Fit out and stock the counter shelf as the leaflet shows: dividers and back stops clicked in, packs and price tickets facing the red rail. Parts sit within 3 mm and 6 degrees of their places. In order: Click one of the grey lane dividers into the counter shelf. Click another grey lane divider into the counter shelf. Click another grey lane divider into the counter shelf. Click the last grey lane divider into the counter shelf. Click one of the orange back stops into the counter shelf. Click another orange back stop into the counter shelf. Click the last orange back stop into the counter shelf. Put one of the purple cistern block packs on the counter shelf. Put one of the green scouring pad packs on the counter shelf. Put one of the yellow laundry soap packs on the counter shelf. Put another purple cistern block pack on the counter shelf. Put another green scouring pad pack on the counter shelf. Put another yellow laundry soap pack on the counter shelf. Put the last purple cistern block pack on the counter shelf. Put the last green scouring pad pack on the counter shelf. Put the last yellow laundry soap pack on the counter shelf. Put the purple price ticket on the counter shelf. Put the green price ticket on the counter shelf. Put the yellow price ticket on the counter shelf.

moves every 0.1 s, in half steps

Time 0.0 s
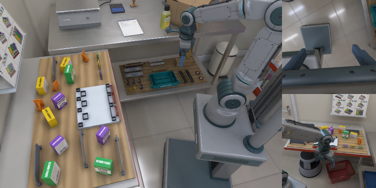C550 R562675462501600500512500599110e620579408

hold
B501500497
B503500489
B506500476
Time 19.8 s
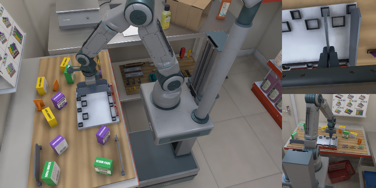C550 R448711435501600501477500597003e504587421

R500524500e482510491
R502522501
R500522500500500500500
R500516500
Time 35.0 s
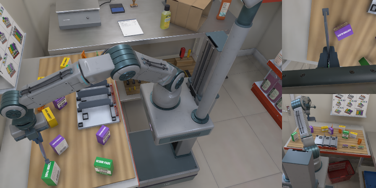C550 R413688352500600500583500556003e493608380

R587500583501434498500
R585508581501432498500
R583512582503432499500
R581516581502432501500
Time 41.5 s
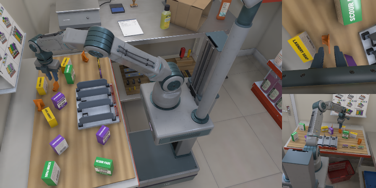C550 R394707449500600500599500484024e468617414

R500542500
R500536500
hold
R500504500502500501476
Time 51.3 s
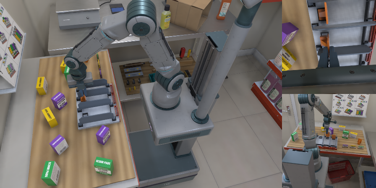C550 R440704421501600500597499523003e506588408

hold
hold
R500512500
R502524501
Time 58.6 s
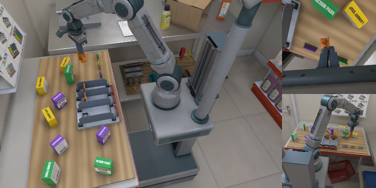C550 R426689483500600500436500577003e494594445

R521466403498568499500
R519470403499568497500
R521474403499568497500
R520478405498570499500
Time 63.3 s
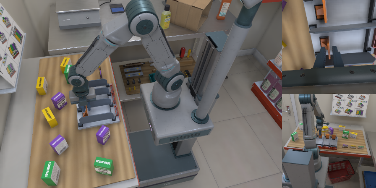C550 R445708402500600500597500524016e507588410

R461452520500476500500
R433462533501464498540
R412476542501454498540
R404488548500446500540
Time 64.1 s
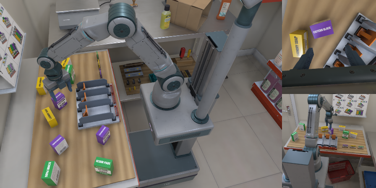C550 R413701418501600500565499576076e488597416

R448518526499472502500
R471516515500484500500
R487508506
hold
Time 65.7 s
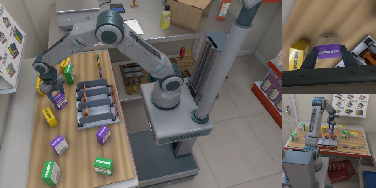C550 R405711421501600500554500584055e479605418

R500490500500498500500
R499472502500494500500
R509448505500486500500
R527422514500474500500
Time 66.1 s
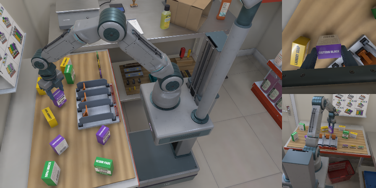C550 R406704422501600500548500588055e481603419

R548410526500460500500
R569414538500452500500
R587430547501446498500
R598446553501444498500
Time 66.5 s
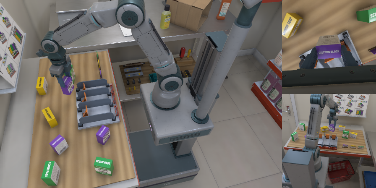C550 R421687430500600500514500599055e497591425

R601462555501446498500
R599484556500452500500
R587504547501460498500
R558522532501472498500
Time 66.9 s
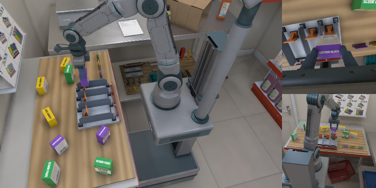C550 R440685440500600500481500598055e514583430

R529528515501482498500
R509518505
hold
hold
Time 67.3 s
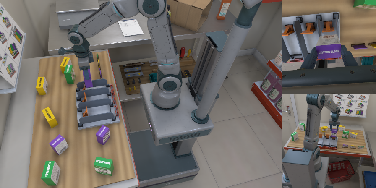C550 R442688441501600500476500597055e515583430

R498514499
R496532499
R498554499
R497566501
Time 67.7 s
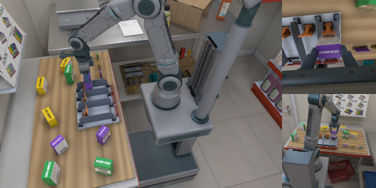C550 R442696441501600500476500597055e512584431

R497566501
R494554500
R494540498
R496526499
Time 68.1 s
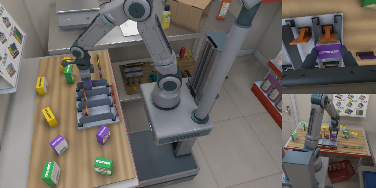C550 R441707441501600500476500597055e504587431

R498514499
hold
hold
R500500500500500500511
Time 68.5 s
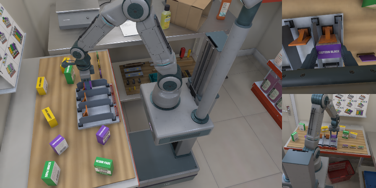C550 R441708441501600500476500597055e503588431

hold
hold
R500500500
R500488500
R500466500
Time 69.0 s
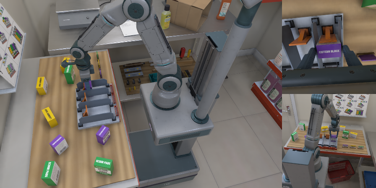C550 R441706441501600500476500597066e503588431

R484446513500502500500
R456440539500508500500
R424452566500514500522
R405476584500518500500
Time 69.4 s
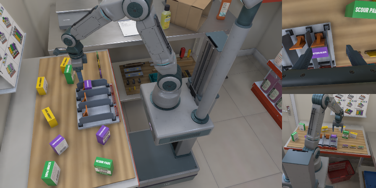C550 R430695450500600500483500599088e503588433

R399500588500518500500
R402514587500516500500
R420520573500514500500
R445524550500510500500
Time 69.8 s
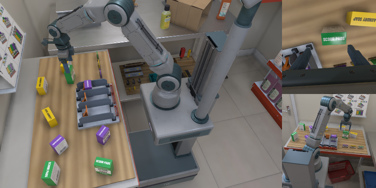C550 R411698467501600500494500600088e486599440

R469520527501506503500
R488510510501502503500
hold
hold
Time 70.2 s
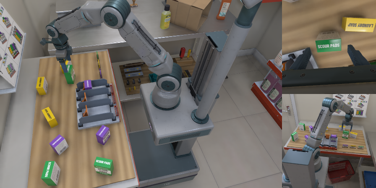C550 R409700469500600500496500600088e482602442

hold
R499518497
R498532499
R498540499
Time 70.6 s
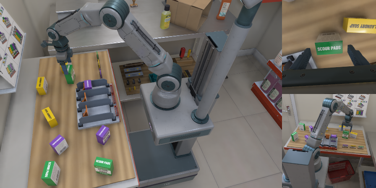C550 R408704469500600500496500600088e481603442

R499534502
R502522501
R500508500500500500470
hold
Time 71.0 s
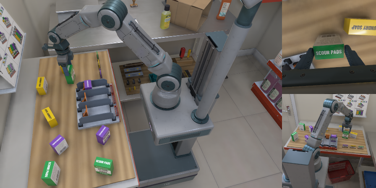C550 R408708469500600500496500600066e479605443

hold
hold
R500496500
R500478500
R504454495500500500490
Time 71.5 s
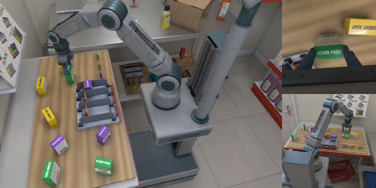C550 R408707469501600500496500600064e480604442

R516422480500498500500
R531404462500494500500
R551406438500492500493
R568422419500490500500
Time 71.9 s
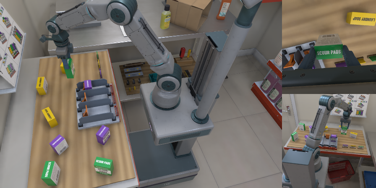C550 R414689462500600500492500600062e491595438

R579440408498488499500
R584454401499486497500
R585468397499486497500
R586478395501488498500
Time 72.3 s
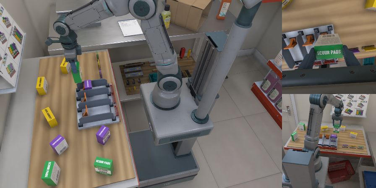C550 R431679442500600500483500599062e510585430

R581498402500490500500
R571520413498490499500
R546538445
R520540473
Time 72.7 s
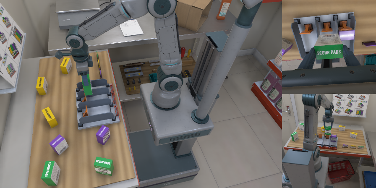C550 R446682425500600500477500597062e522581427

R505528493
hold
hold
hold
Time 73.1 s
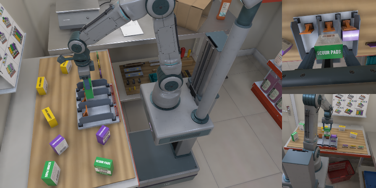C550 R446685424500600500477501597062e521581427

R499514502502498501500
R499530504
R497552501
R497566501
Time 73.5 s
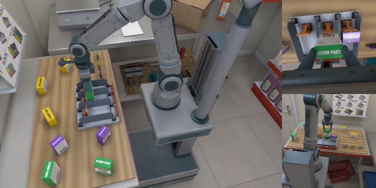C550 R446691424500600500476500597062e518582427

R496566499
R496556500
R496540500
R498528499
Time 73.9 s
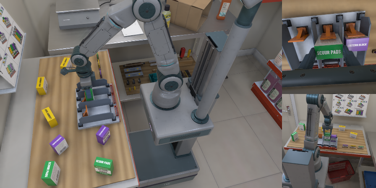C550 R445703424500600500476500597062e510585426

R498512499
hold
hold
R500500500500500500516
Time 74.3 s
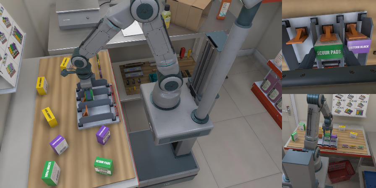C550 R445704424500600500476500597062e508585426

hold
hold
hold
R500490500
R498470499500502500500
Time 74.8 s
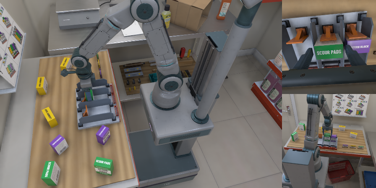C550 R445704424500600500476500597078e509585426

R483460489500512500500
R453464472500532500500
R425480455500548500500
R412496448500560500500
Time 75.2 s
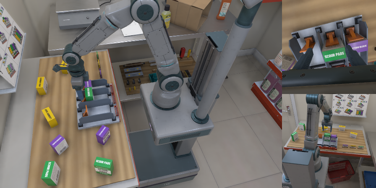C550 R436697419500600500496500600078e507586424

R413508447500564500478
R414514449500566500500
R414518449500566500500
R414522449499566502500
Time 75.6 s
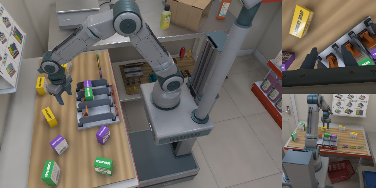C550 R418699408501600500542499591056e492595416

R416526450499564502500
R422528452499558502500
R435528461500546500500
R455526473499532502500
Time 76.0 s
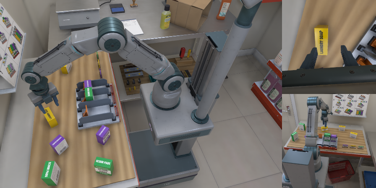C550 R402705398501600500575499566056e480606407

R475520487499518502500
R489510494
hold
hold
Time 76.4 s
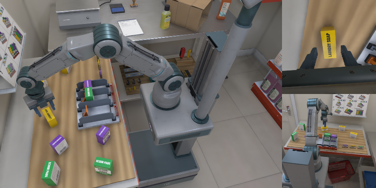C550 R399708396500600500580500560056e477610405

hold
R499514502
R499530504500502500500
R499538502
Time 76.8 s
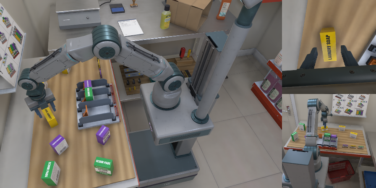C550 R399712397501600500580499560056e476611405

R499532502
R500518500
R500506500500500500472
hold
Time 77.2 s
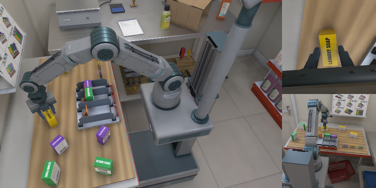C550 R399715397501600500580499559035e474613405

hold
R500500500
R502496501
R506480500
R515458501499504502490
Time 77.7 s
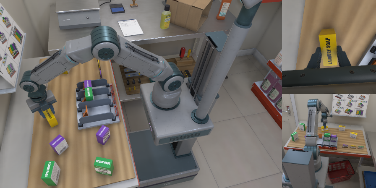C550 R399713397500600500581500559035e475612405

R540434506496510505500
R569418510495514507500
R591412512495518509500
R604416513494522511500
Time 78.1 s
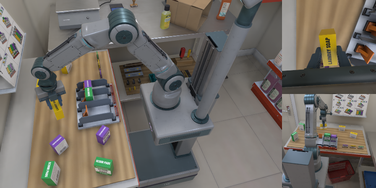C550 R414697399494600497586507550035e491597408

R610424515494524511500
R613430516494524511500
R619442518494524511500
R622458517496524511500
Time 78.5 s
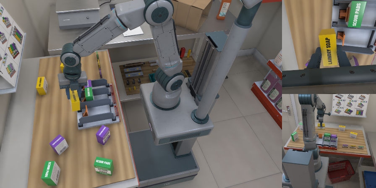C550 R438683402484599494593517534035e518583417

R613494516497520509500
R593530513497516508500
R555548507498512506500
R522546504499508504500
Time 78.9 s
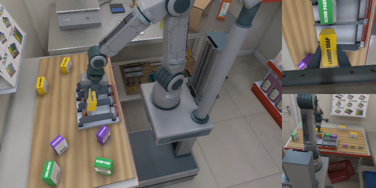C550 R454689405478597494594523524035e535579426

R504528501
hold
hold
hold
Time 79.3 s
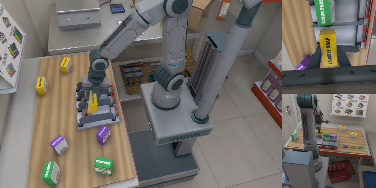C550 R454691405478597494595523523035e534579425

R498514499
R497530501
R497552501
R496564499
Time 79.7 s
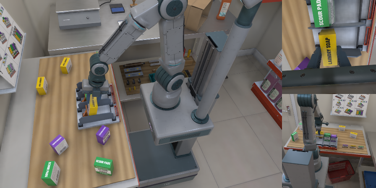C550 R454699405478597494595523523035e529580422

R496566499
R494556500502500501500
R496540500
R498526499
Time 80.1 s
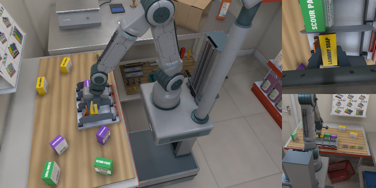C550 R453710405478597495595523523035e519583417

R500512500
hold
hold
R500502500500500500510
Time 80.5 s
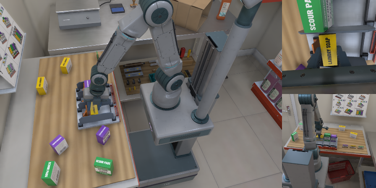C550 R453711405478597495595523523035e518583416

R500502500500500500504
hold
hold
R500496500500498500500
